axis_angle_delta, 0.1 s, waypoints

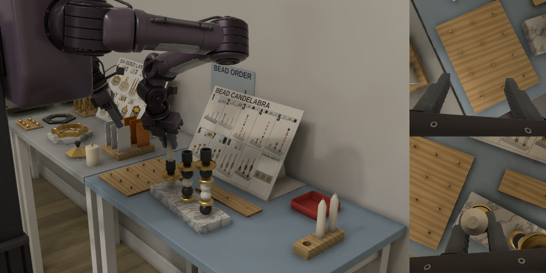R 425 7 177, 41 20 -89, 43 -90 0, 20. L 393 247 197, 38 -23 -90, -51 -86 0, 70. Base. Camera -393 -1138 709, 60 72 -34, 77 -64 0

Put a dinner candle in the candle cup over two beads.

right position: 0.0 0.0 -1.8; rotation: 0.89 0.46 0.02 0.5; gripper: 1.4
left rotation: 0.92 -0.32 -0.23 0.1
base: 0.1 0.0 0.0
